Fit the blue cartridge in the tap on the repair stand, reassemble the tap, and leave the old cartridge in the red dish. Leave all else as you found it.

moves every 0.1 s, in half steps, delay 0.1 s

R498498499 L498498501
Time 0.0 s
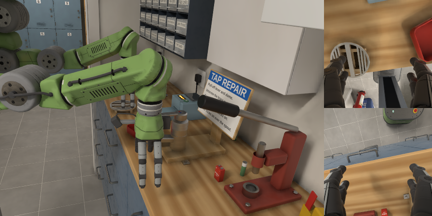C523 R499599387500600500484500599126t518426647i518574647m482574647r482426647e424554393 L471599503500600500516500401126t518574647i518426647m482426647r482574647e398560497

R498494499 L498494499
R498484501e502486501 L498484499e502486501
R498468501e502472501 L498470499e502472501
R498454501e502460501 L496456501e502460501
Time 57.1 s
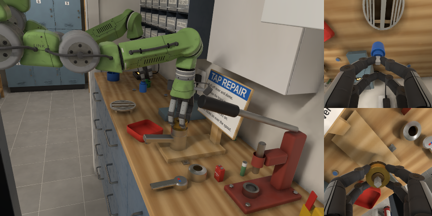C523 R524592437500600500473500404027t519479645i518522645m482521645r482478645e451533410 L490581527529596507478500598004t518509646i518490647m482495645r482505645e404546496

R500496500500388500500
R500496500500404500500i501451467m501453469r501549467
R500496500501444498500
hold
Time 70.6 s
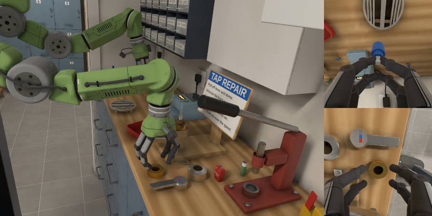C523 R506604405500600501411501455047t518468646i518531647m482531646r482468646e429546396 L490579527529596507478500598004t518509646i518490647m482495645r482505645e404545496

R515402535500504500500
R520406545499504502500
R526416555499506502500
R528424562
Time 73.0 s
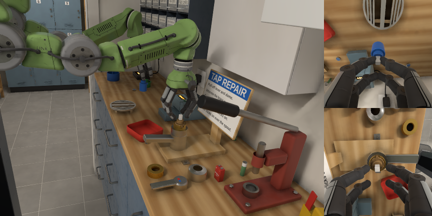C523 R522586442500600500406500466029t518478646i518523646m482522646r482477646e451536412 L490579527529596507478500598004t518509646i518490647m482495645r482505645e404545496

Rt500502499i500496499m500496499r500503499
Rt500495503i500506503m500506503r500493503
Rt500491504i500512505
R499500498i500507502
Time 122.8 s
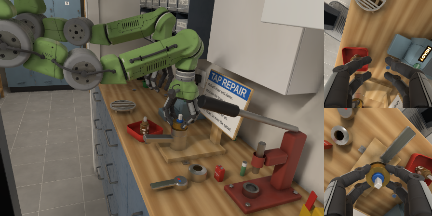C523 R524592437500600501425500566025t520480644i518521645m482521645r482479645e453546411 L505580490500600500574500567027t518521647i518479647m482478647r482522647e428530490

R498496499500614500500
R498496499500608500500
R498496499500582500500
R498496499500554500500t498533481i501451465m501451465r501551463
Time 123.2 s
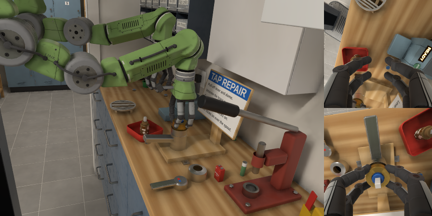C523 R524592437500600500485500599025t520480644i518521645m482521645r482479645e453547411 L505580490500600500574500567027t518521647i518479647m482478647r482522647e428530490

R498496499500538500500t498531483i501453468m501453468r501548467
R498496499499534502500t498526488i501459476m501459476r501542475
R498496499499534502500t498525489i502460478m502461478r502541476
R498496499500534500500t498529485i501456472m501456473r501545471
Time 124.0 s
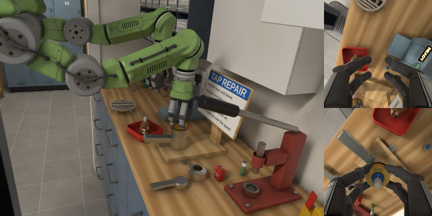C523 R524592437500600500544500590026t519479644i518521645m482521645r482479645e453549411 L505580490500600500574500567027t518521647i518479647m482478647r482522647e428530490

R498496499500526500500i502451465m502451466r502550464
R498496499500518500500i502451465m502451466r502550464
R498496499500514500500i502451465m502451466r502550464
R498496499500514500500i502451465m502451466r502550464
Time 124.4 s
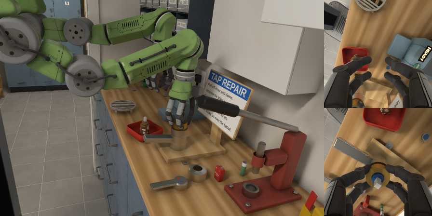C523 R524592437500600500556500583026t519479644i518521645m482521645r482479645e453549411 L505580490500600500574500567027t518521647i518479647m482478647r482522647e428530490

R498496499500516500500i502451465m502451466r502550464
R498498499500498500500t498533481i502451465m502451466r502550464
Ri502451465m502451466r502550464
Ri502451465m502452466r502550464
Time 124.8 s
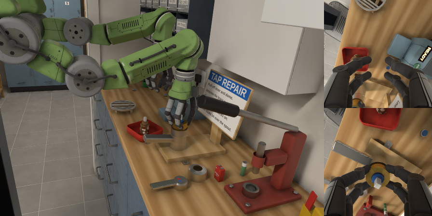C523 R524592437500600500558500581026t519479644i518521645m482521645r482479645e453549411 L505580490500600500574500567027t518521647i518479647m482478647r482522647e428530490

Ri502451465m502452466r502550464
Ri502451465m502452466r502550464
Rt499523490i502464481m502465482r502537481
Rt500506498i500490497m500491497r500510497
Rt500499500i500501500m500501500r500499500
Rt499499500i500501500m500501500
Rt499499500i500501500m500501500r500499500
Rt499498500i500501500m500501500r500499500
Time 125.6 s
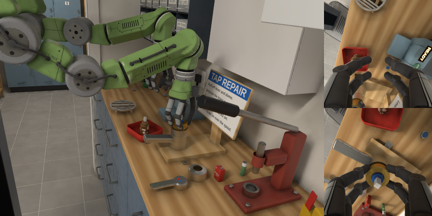C523 R524592437500600500559500581032t520476645i518524646m482524645r482475646e453549411 L505580490500600500574500567027t518521647i518479647m482478647r482522647e428530490

Rt499493500i500508500m500507500r500493500
Rt499485501i500515501m500515501r500486501
Rt499485501i500514501m500514501r500486501
Rt500493501i500507501m500508501r500493501
Rm500502500r500498500
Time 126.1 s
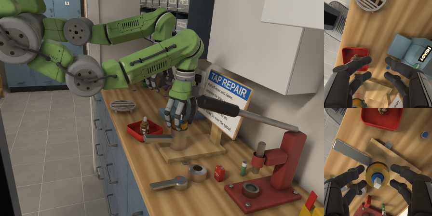C523 R524592437500600500559500581061t518461646i518538647m482537646r482462647e453549411 L505580490500600500574500567027t518521647i518479647m482478647r482522647e428530490

Rt500502500r500501500
R496492499500496500500
R496474499500486500500t500501500
R498454499500478500500
R498434499500474500500
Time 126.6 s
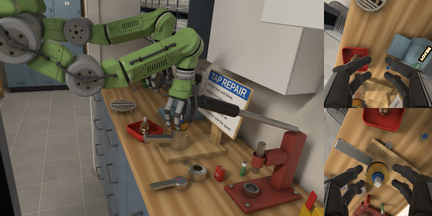C523 R524590437500600500555500583060t519462646i518538647m482538646r482462647e454548411 L505580490500600500574500567027t518521647i518479647m482478647r482522647e428530490

R499426498500474500500e510450503
R500432494500474500500e506442500
R502446484500472500500e505446495
R510468465500472500500e508462488
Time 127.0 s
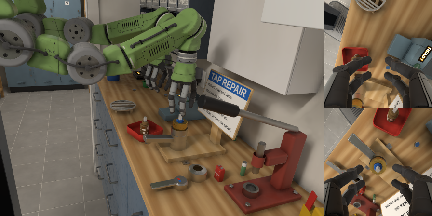C523 R524575437501600500536499593059t519463646i518538647m482538646r482463647e455537411 L505580490500600500574500567027t518521647i518479647m482478647r482522647e428530490

R517486449500474500500e510474480
R524496432500474500500
R525504426500474500500
R525520428498474499500
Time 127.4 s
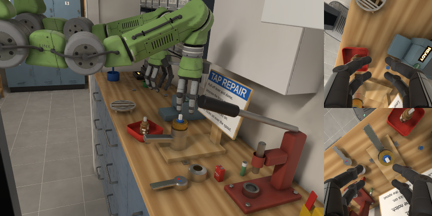C523 R528573427500600501520499598059t519463646i518538647m482538646r482463647e456533407 L505580490500600500574500567027t518521647i518479647m482478647r482522647e428530490

R523540434498472499500
R520560439500472500500
R518574445501474498500
R516582452499474498500
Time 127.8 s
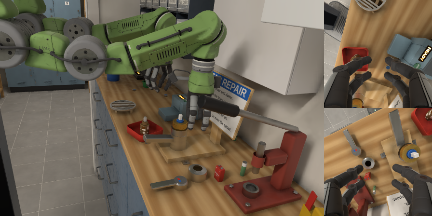C523 R534583412499600501497499600059t519463646i518538647m482538646r482463647e459538400 L505580490500600500574500567027t518521647i518479647m482478647r482522647e428530490

R513582462499474498500
R507576475501474498500
R504562485501474498500
R500548494499474498500
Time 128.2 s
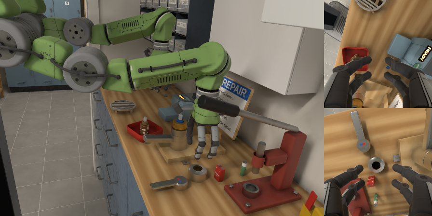C523 R536598405500600501481499598059t519463646i518538647m482538646r482463647e459542397 L505580489500600500574500567027t518521647i518479647m482478647r482522647e428530490

R498532499499476498500
hold
R498502501
R498498499500500500500
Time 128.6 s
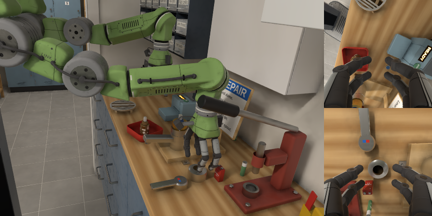C523 R537605404501600500466500594059t519463646i518538647m482538646r482463647e459544397 L505580490500600500574500567027t518521647i518479647m482478647r482522647e428530490

hold
hold
R496514501
R493528502
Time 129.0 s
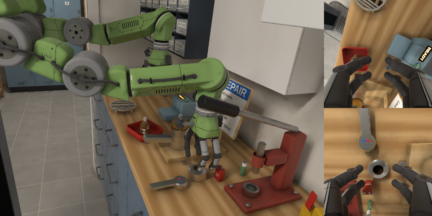C523 R537606404500600500466500594059t519463646i518538647m482538646r482463647e459544397 L505580490500600500574500567027t518521647i518479647m482478647r482522647e428530490

R493538502
R496536501
R498530501
R498520501
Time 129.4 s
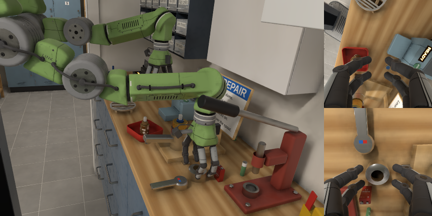C523 R536614404500600500466500594059t519463646i518538647m482538646r482463647e459546397 L505580490500600500574500567027t518521647i518479647m482478647r482522647e428530490

R498510499
hold
hold
hold
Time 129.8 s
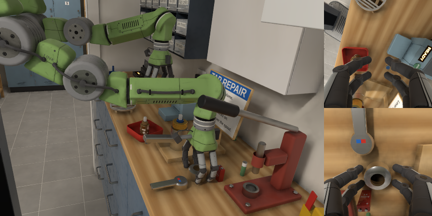C523 R537616404500600500466500594059t519463646i518538647m482538646r482463647e459546397 L505580490500600500574500567027t518521647i518479647m482478647r482522647e428530490

Rt500505500i500494499m500495500r500506499
Rt500511500i500489499m500489500r500511499
Rt500505500i500492499m500493500r500508499
Rt500518495i500473492m500473492r500527492
Rt500503499i500496499m500495499r500504499
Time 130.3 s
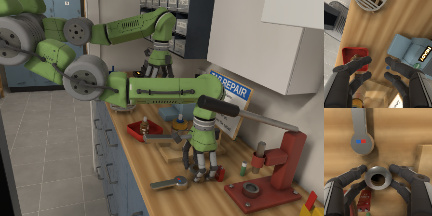C523 R537616404500600500466500594043t519470646i518530646m482530646r482471646e459546397 L505580490500600500574500567027t518521647i518479647m482478647r482522647e428530490

Rt500519494i500474492m500473491r500527491
Rt500534485i500455477m500455477r500546476
Rt500541478i500446466m500446465r500555465
R498490501t499539479i500448467m500448467r500553466
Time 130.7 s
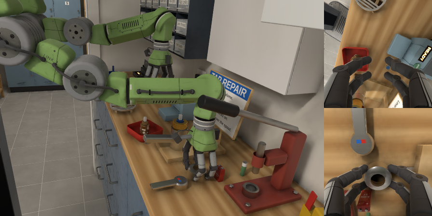C523 R536616404500600500466500594037t520474645i518527645m482527646r482473645e459546397 L505580490500600500574500567027t518521647i518479647m482478647r482522647e428530490

R498476501t498536482i500450471m500450470r500550470
R497456503t498533484i500452474m500452473r500547473
R494436507t499532485i500454475m500454474r500546474
R491418516i500455476m500454475r500545475
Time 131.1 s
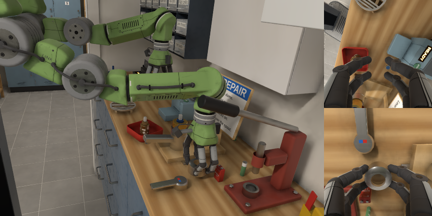C523 R536610404501600500466500594037t519474645i518527645m482527646r482474645e459545397 L505580490500600500574500567027t518521647i518479647m482478647r482522647e428530490

R488404526t499531486m500455476r500545476
R483400537i500455477
R480400546i500456477
R476406555m500456477r500544477
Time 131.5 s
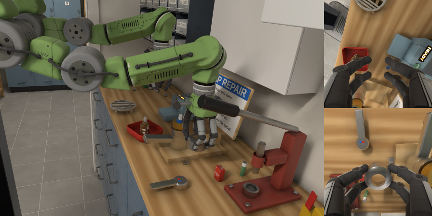C523 R534590410501600500466500594037t520474645i518527645m482527646r482474645e458541399 L505580489500600500574500567027t518521647i518479647m482478647r482522647e428530490

R474412561t498530487
R473426567
R473448567
R473472567
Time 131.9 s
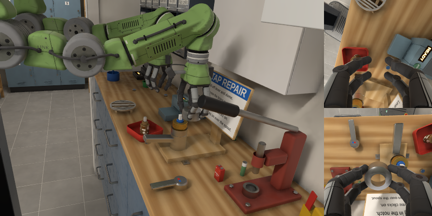C523 R529574423501600500466500594037t519474645i518527645m482527646r482473645e456534405 L505580490500600500574500567027t518521647i518479647m482478647r482522647e428530490

R473488567
R478504556
R483524539
R490542520
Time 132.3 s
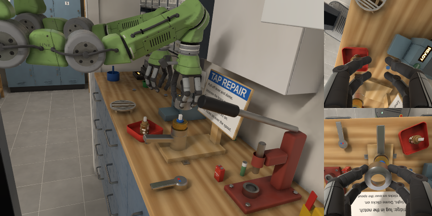C523 R524573436500600500466500594037t519474645i518527645m482527646r482473645e455533410 L505580490500600500574500567027t518521647i518479647m482478647r482522647e428530490

R493552509
R498550501
R496538499
R497522497
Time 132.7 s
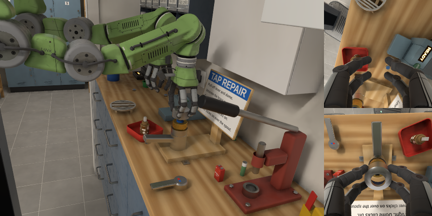C523 R524584438500600500466500594037t519474645i518527645m482527646r482473645e453540411 L505580490500600500574500567027t518521647i518479647m482478647r482522647e428530490

hold
R498500499
hold
hold
hold
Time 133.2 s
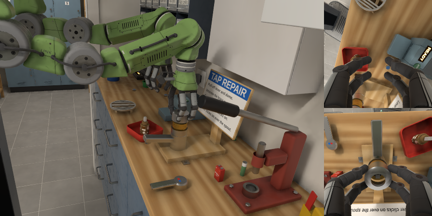C523 R524585438500600500466500594037t519474645i518527645m482527646r482473645e453541411 L505580490500600500574500567027t518521647i518479647m482478647r482522647e428530490

R499502498
R497504497
R497508497
R498510499
R498510499
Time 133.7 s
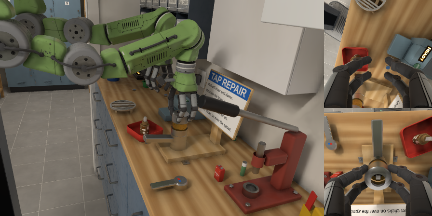C523 R524587437500600500466500594037t519474645i518527645m482527646r482473645e453542411 L505580490500600500574500567027t518521647i518479647m482478647r482522647e428530490

R498508499
R496510499
R498510499
R498510499i501456477m501456477r501544476
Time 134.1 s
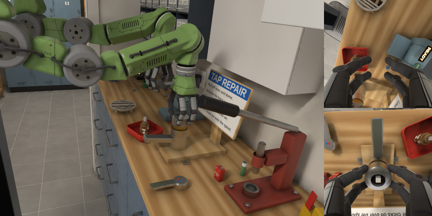C523 R524589437500600500466500594037t519474645i518527645m482527646r482473645e453543411 L505580490500600500574500567027t518521647i518479647m482478647r482522647e428530490

R498510499i501456477m501456477r501544476
R496510499i501456478m501456477r501544477
R496510499i501456478m501456477r501544477
R498510499i501456477m501456477r501544476
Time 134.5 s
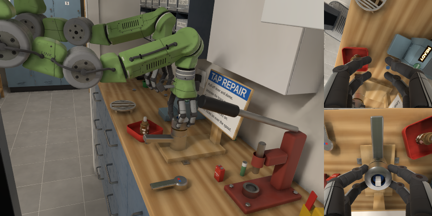C523 R524591437500600500466500594037t519474645i518527645m482527646r482473645e452544411 L505580490500600500574500567027t518521647i518479647m482478647r482522647e428530490

R498510499i501456477m501456477r501544476
R496514499i501456478m501456477r501544477
R498518499i501456478m501456477r501544477
R498522499i501456477m501456477r501544476
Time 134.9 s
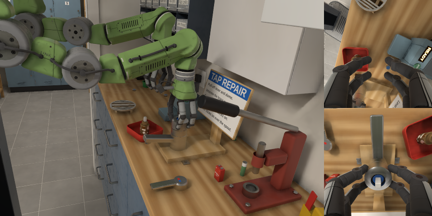C523 R524592437501600500466500594037t519474645i518527645m482527645r482474645e452544411 L504580490500600500574500567027t518521647i518479647m482478647r482522647e428530490

R496528499t499531486r500544477
R496532499
R498534499
R502502501500500500500t499532485i500455477m500455476r500545476
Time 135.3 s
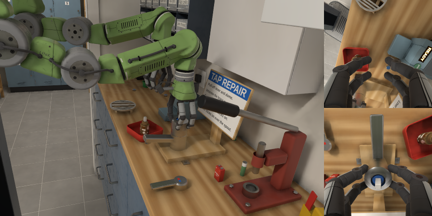C523 R524593437502600501466500594037t520474645i518527645m482527645r482474645e453544411 L504579489500600500574500567027t518521647i518479647m482478647r482522647e429530490

R500498500499500502500 L504502501
hold
hold
hold
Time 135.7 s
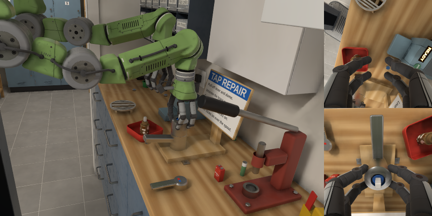C523 R524592437500600500466500594037t520474645i518527645m482527645r482474645e452544411 L505580490500600500574500567027t518521647i518479647m482478647r482522647e428531490

hold
R498494499
R498490499
R498490499500500500500
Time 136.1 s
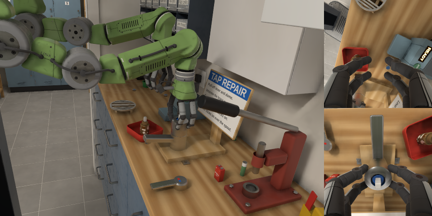C523 R524592437500600500466500594037t520474645i518527645m482527645r482473645e452544411 L505580490500600500574500567027t518521647i518479647m482478647r482522647e428531490

hold
R498494501
R498496501
hold
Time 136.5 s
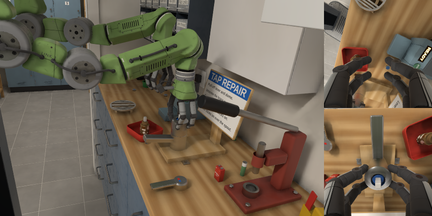C523 R524592437500600500466500594037t520474645i518527645m482527645r482473645e452544411 L505580490500600500574500567027t518521647i518479647m482478647r482522647e428531490

hold
hold
R498498499 L498494499
hold
hold
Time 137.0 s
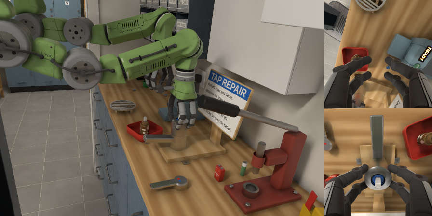C523 R524592437501600500466500594037t520474645i518527645m482527645r482474645e452544411 L505579490500600500574500567027t518521647i518479647m482478647r482522647e428530490

hold
L498494501
hold
hold
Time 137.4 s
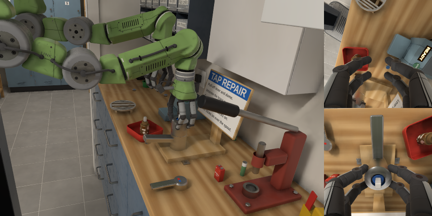C523 R524592437501600500466500594037t520474645i518527645m482527645r482474645e452544411 L505579490500600500574500567027t518521647i518479647m482478647r482522647e428530490

hold
Rt499523491i500467486m500467486r500533486
Rt500507499i500489498m500489498r500511498
Rt500499500i500500501m500500501r500500501
Rt500499500i500501500m500501500r500499500
Rt500499499i500501499m500501499r500499499
